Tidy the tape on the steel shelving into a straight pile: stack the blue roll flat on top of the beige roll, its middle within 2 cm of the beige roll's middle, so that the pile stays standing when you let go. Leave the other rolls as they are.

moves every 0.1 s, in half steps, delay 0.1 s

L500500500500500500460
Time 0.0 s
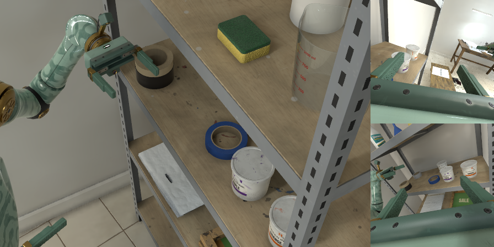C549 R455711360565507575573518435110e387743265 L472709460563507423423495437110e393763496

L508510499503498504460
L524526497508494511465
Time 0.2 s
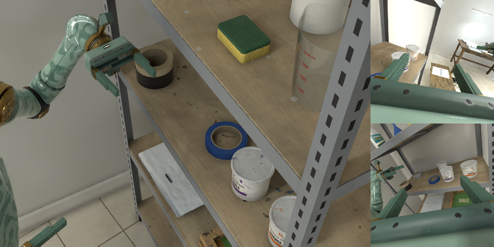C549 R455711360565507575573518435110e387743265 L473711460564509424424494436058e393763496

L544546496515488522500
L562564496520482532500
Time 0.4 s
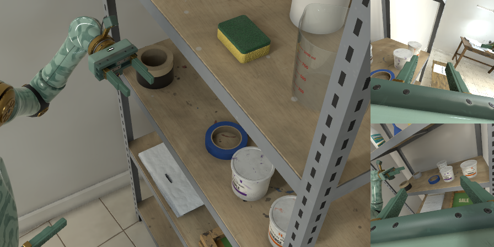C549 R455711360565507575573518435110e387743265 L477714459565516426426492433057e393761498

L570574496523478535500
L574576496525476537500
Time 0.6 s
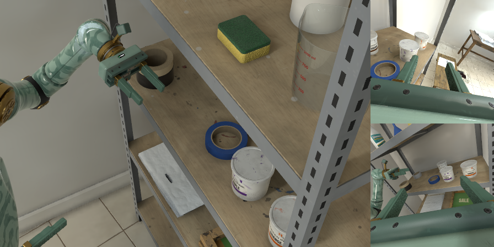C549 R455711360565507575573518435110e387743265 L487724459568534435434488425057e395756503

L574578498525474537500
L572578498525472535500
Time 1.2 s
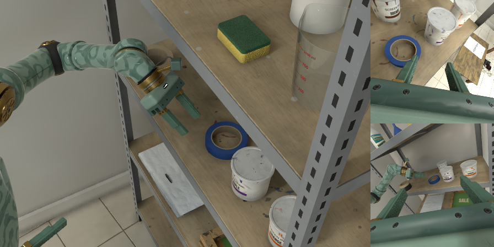C549 R455711360565507575573518435110e387743265 L507746457564569466460492409057e414733512

R498498500 L544554498517480520500e565454491
L540548499517480518500e565488475
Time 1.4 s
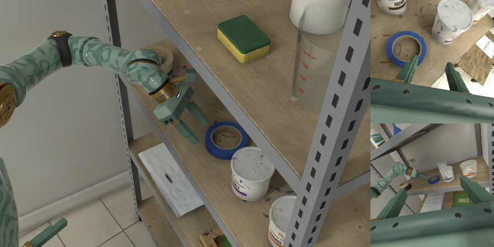C549 R455711360565507575573518435110e388743265 L512753458560576475467495406057e421728512

L538542497516482516500
L527530494512488513500
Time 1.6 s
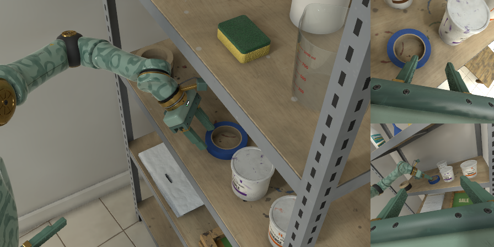C549 R455711360565507575573518435110e388743265 L517758458556581485475499403057e427729508

L512514496
hold
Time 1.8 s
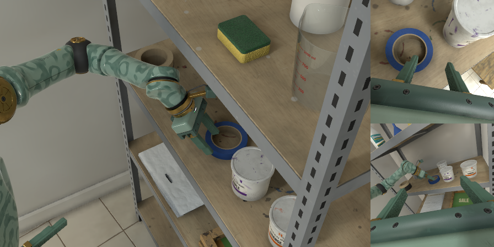C549 R455711360565507575573518435110e387743265 L518759458555582487477500403057e430730506

hold
hold
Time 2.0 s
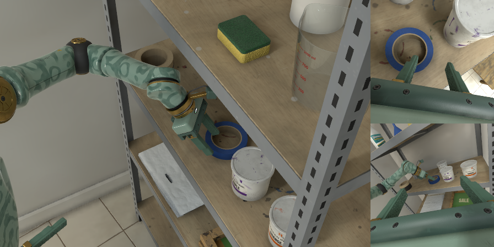C549 R455711360565507575573518435110e387743265 L517759458555582487477500403057e430730506

hold
L514516502
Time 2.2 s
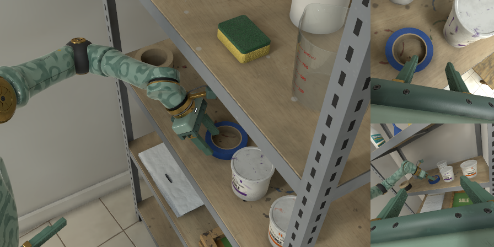C549 R455711360565507575573518435110e387743265 L517759458555582487477500403057e430730506

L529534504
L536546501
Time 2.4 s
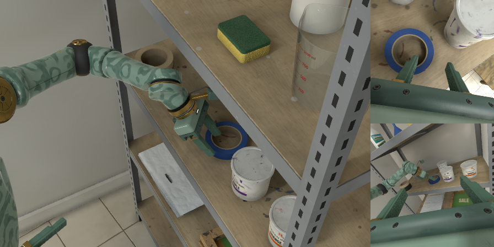C549 R455711360565507575573518435110e387743265 L520763458555582487476500403057e431733504

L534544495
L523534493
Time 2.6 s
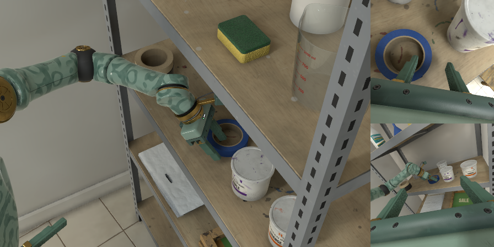C549 R455711360565507575573518435110e387743265 L524768458555582487476500403057e433736502

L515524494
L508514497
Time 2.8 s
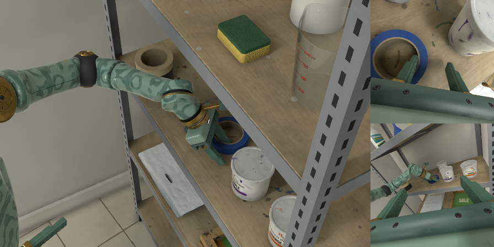C549 R455711360565507575573518435110e387743265 L526770457555582487477500403058e434737500

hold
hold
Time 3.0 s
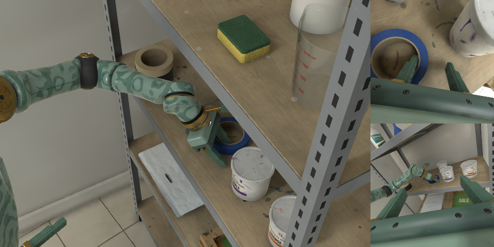C549 R455711360565507575573518435110e387743265 L526771457555582487477500403058e434738500

hold
L501500508
L504500516498500498500
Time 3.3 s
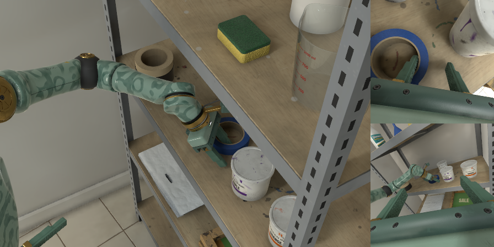C549 R455711360565507575573518435110e387743265 L526771457555582487477500403058e434738500

L507498519
L506498517
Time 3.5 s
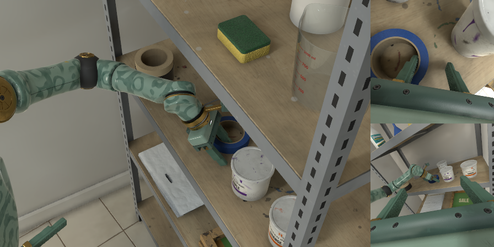C549 R455711360565507575573518435110e387743265 L527771459556582486476500403057e433738500

hold
hold
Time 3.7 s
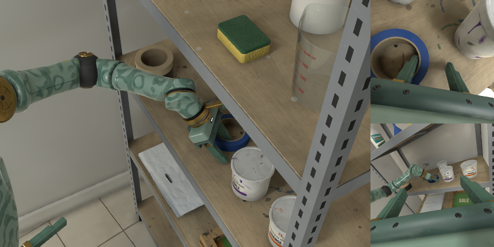C549 R455711360565507575573518435110e387743265 L528771461556582486477499403057e433737501

hold
hold
hold
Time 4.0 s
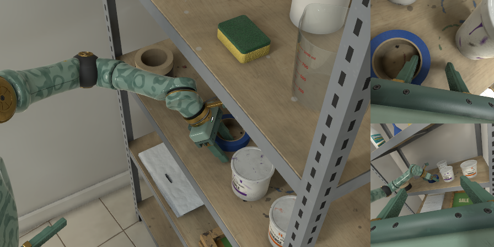C549 R455711360565507575573518435110e387743265 L528771461556582486477499403057e433737501

L501500508502500502500
L504500514
L504498516
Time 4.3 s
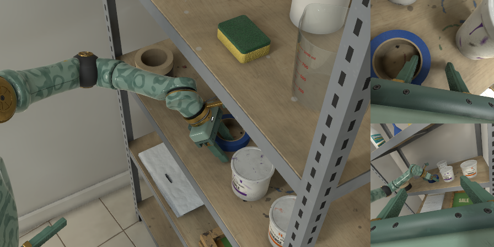C549 R455711360565507575573518435110e387743265 L528771462555582487477500403057e433737501

L502498514
hold
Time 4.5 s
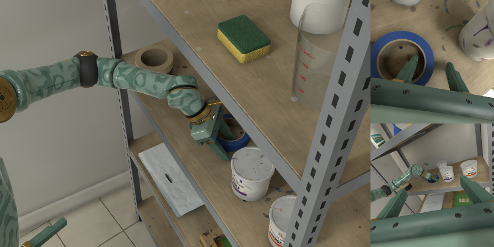C549 R455711360565507575573518435110e387743265 L528771464555582487477500403057e433737501

hold
hold
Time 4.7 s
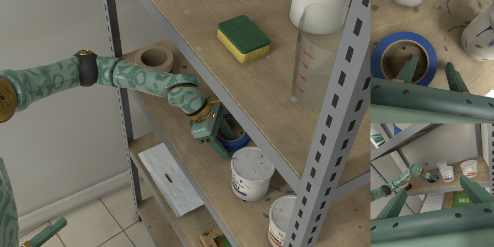C549 R455711360565507575573518435110e387743265 L528771464555582487477500403057e433736501

L500500500500500500460
L500498500500500500460
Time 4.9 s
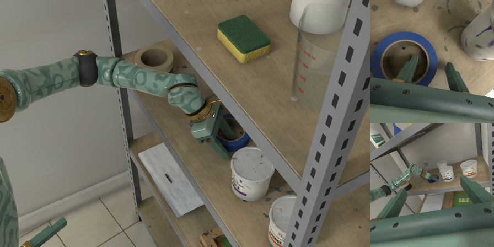C549 R455711360565507575573518435110e387743265 L528771464555582487477500403046e433736501

L500498500500500500460
L500498500500500500481
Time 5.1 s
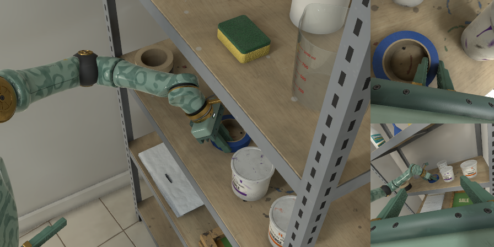C549 R455711360565507575573518435110e387743265 L529771464555582487477500403019e433736501

hold
L498498500
L496488503
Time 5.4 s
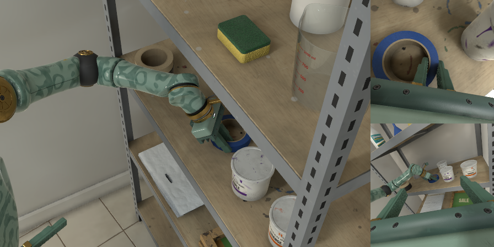C549 R455711360565507575573518435110e387743265 L529771464555582487476500403019e433736501

L493470507
L484446516500498500500
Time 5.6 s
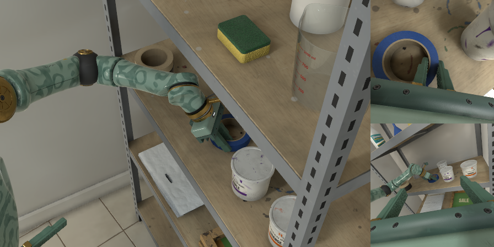C549 R455711360565507575573518435110e387743265 L528767465555582487477500403019e433735502

L472430532500496500500
L458426550500494500500
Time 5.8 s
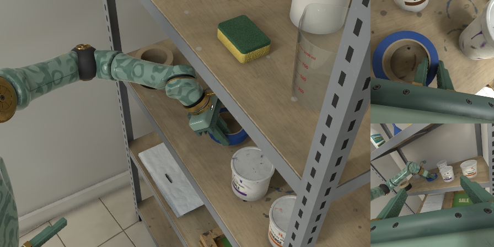C549 R455711360565507575573518435110e387743265 L526761468555582488478500402019e431730505

L446436564500492500500
L446454566502490500500e435362557
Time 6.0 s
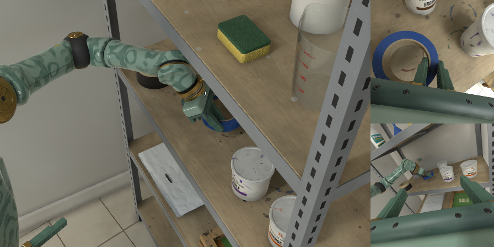C549 R455711361565507575574518435110e387743265 L519753476556582489482500402019e425722511

L458472544502494502500e454324535
L467482527500496502500
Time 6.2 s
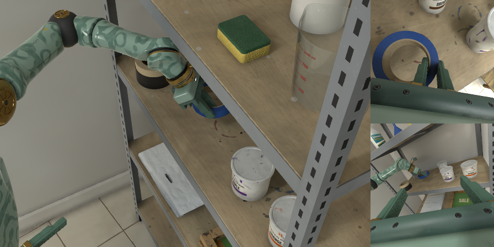C549 R455711361565507575574518435110e388743265 L516751479556582491483501401019e420704515

L471484526498496502500
L468484535498494500500
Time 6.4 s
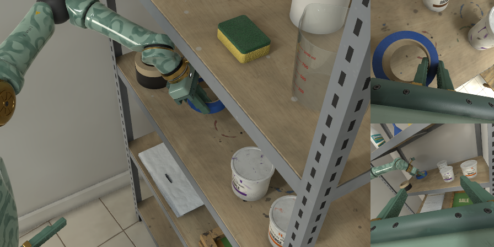C549 R455711360565507575573518435110e387743265 L512749482556582492485500401019e417692515

L456484550500494500500
L442482566500490500500
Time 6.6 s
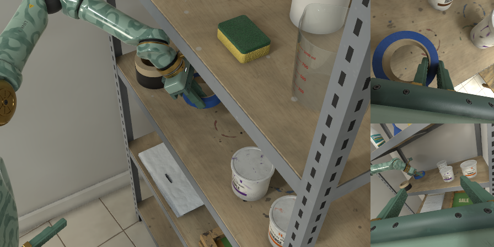C549 R455711360565507575573518435110e387743265 L509748486557582493487500401019e412685515

L434484576502488502500
L432490576502488502500
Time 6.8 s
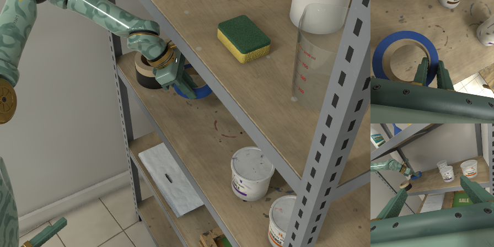C549 R455711361565507575574518435110e387743265 L502746495557582495492500400019e405678514

L434496576500490502500
L434500578500490502500
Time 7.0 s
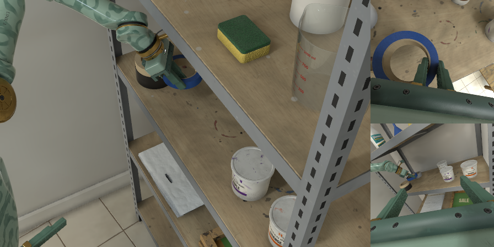C549 R455711360565507575574518435110e387743265 L495745503557582498496500400019e398674514

L434504578500488502500e435490497
L436508575502488500500
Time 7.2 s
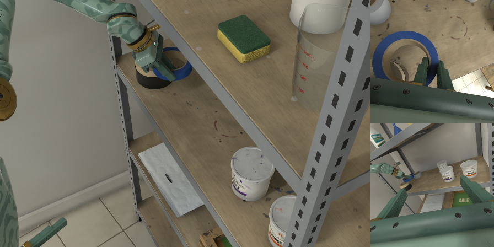C549 R455711360565507575574518435110e387743265 L486746513557582500501500400019e391672513

L446510562502490500500
L460508546
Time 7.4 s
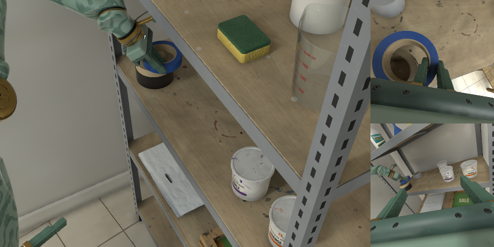C549 R455711361565507575574518435110e388743265 L482747518557582502504500400019e385672513

L477506525500496502500
hold
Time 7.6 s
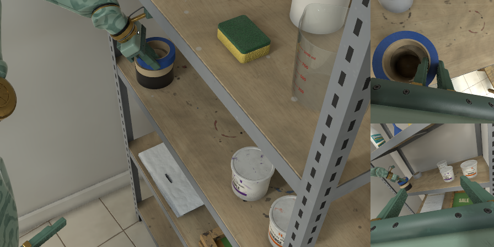C549 R455711360565507575573518435110e388743265 L479748521557582503505500400019e383672513

hold
hold
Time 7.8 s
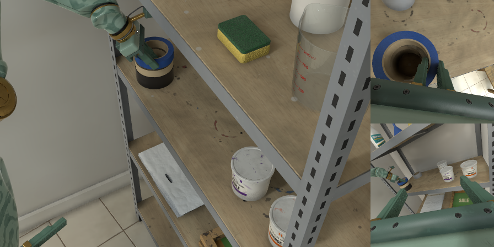C549 R455711360565507575573518435110e388743265 L479748521557582503506500400019e383672513

L500498500
L499500504
L499502506
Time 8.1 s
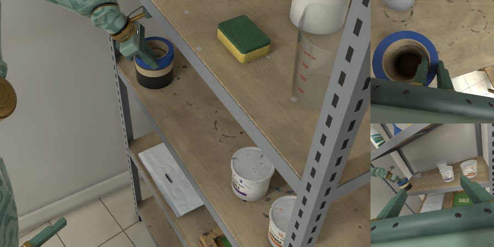C549 R455711360565507575573518435110e388743265 L479748521557582503506500400019e383672513

L499504508
L499506510
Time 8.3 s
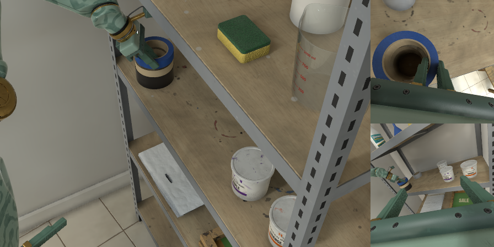C549 R455711360565507575573518435110e388743265 L479749522556582503506500400019e383673513

L499506508
L499506506
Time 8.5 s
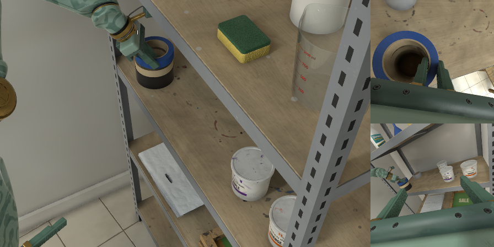C549 R455711360565507575573518435110e388743265 L479749523557582503506500400019e383674514

L497508506
L497510505
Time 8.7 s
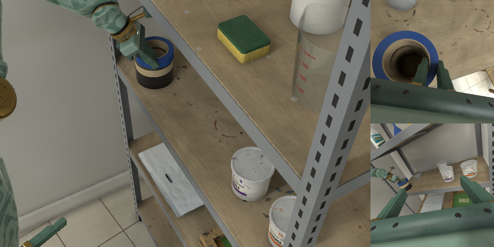C549 R455711360565507575573518435110e388743265 L478750524557582503506500400019e383674514

L498510502
L500510500
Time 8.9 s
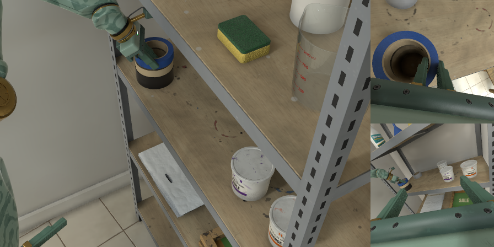C549 R455711360565507575573518435110e388743265 L478751524557582503506500400019e384675514

L500510500
L500498500500500500500
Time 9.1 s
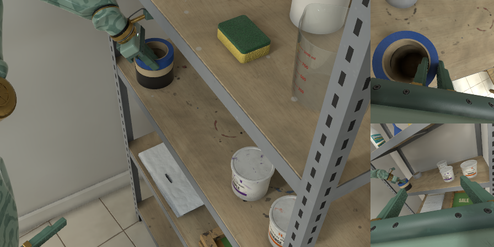C549 R455711360565507575573518435110e388743265 L478752524557582504506500400019e384675514

L498498500
hold
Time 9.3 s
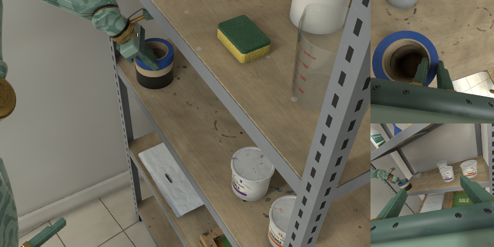C549 R455711360565507575573518435110e388743265 L478752524557582503506500400019e384675514

hold
hold
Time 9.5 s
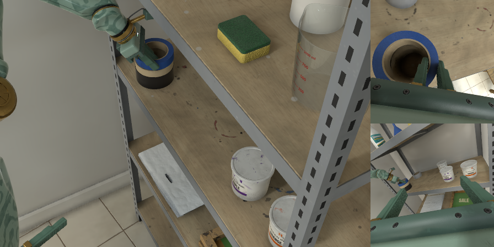C549 R455711361565507575573518435110e388743265 L478752524557582503506500400019e384675514

hold
L500500500500500500540
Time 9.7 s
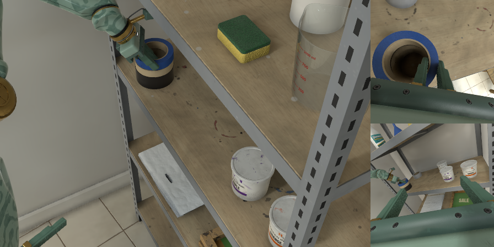C549 R455711360565507575573518435110e388743265 L478752524557582503506500400019e384674514

L500500500500500500540
L500500500500500500540
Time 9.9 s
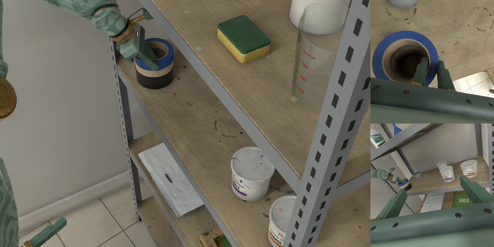C549 R455711360565507575573518435110e388743265 L478752524557582503506500400059e384675514

L498498500500500500519
hold
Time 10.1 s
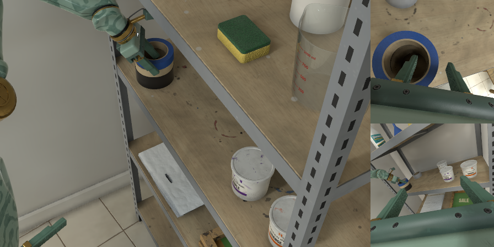C549 R455711360565507575573518435110e388743265 L478752524557582503506500400071e384675514

hold
hold
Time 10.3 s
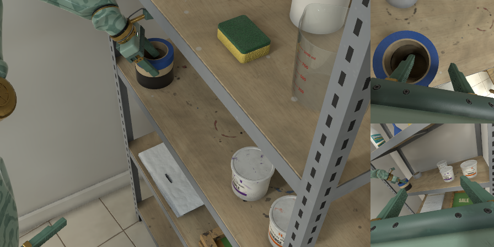C549 R455711360565507575573518435110e388743265 L478752524557582503506500400071e384674514

L490486499
L476468499
